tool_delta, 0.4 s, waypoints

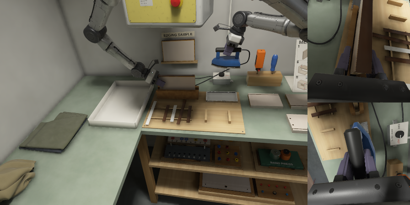R 329 483 1068, -34 94 7, 22 0 98, 25. L -25 673 1149, 84 50 -19, -22 0 -98, 34. Base. Camera 778, -7 58 81, 99 13 0

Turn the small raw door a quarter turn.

R484500484500500500475 L501499500 B500500500
